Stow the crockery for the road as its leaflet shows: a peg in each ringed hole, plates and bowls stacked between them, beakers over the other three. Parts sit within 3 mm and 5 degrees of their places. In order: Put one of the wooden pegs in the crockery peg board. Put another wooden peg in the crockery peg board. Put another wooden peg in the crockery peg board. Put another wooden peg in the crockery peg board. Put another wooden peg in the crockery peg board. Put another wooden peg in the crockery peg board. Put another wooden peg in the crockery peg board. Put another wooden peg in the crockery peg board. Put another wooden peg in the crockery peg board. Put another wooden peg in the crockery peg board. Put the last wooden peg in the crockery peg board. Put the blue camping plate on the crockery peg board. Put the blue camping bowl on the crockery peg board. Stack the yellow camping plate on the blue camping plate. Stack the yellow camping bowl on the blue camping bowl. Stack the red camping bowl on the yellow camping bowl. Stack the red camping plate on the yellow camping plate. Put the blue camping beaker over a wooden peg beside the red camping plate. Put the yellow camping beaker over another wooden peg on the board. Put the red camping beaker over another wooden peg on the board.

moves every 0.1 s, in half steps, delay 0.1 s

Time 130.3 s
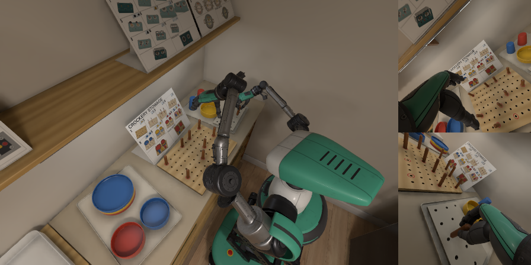C549 R583725502486599499402486489009t516536625i522559626m503561626r490540566l479539560e658701442 L517644404500600500583500445096t515512623i521394624m504394625r487393622l472396602e523636315

R455494405500490502500
R454496399498490501500
R452496400498490501500
R452496400500488500500
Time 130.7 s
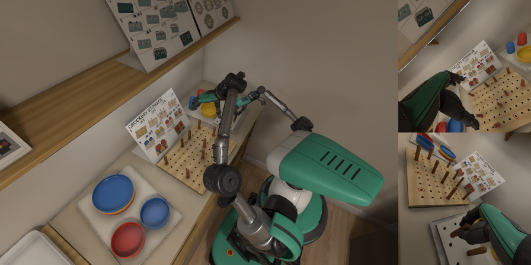C549 R574724483486599498403486482009t516536625i522559626m503561626r490540566l479539560e663704439 L517644403500600500583500445096t515512623i521394624m504394625r487393622l472396602e523636315

R453496398500488500500
R453494398498490501500
R453494398498490501500e497494503
R450494400500488502500e496482509
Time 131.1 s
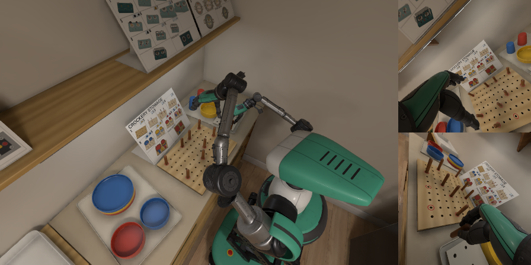C549 R564723461486599497404486474009t516536625i522559626m503561626r490540566l479539560e663707437 L517644403500600500583500445096t515512623i521394624m504394625r487393622l472396602e523636315

R450496400500488502500e490474514
R450496400498488501500e486472517
R450494400498490501500e471486518
R451494398500490502500e453518515
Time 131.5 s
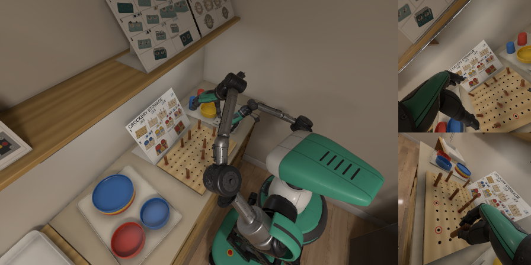C549 R554723440487599495407486466009t516536625i522559626m503561626r490540566l479539560e661702440 L517644403500600500583500445096t515512623i521394624m504394625r487393622l472396602e523636315

R451496398500488502500
R451496398500488502500
R453500404500490502500
R466524428500492502500
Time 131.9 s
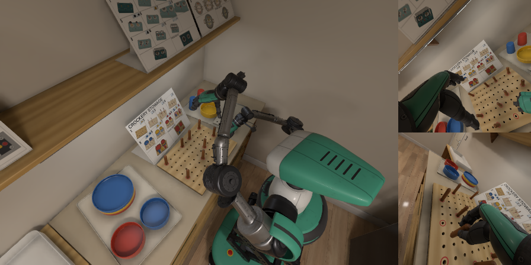C549 R544722418486599494410485459009t516536625i522559626m503560626r490540566l479539560e649709443 L517644403500600500583500445096t515512623i521394624m504394625r487393622l472396602e523636315

R480544456
R492536482
hold
hold
